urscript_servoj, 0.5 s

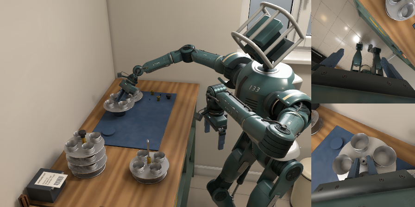R joints 92 70 -110 64 -56 37 -38, 592 -538 99, 64 16 -75, 26 -97 1, 22. L joints 109 42 -88 126 110 -93 84, 329 126 235, 0 0 -100, 0 -100 0, 110. Torso joints 414. Base. Camera 839 1053 1021, -24 -83 -51, -95 30 -4
servoj([1.6032, 1.2219, -1.9265, 1.1139, -0.9843, 0.6382, -0.6639]) # right
rq_move(205) # right
servoj([1.8977, 0.7353, -1.5408, 2.1906, 1.9143, -1.6303, 1.4699]) # left
rq_move(0) # left
set_torso([0.414])
set_base([0.000, 0.000, 0.0000])

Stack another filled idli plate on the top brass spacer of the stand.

servoj([1.9292, 1.2607, -2.0617, 1.5058, -1.4113, 0.6997, -0.0822]) # right
rq_move(255) # right
servoj([1.8973, 0.7368, -1.5410, 2.1927, 1.9134, -1.6293, 1.4704]) # left
set_base([0.000, 0.000, 0.0003])
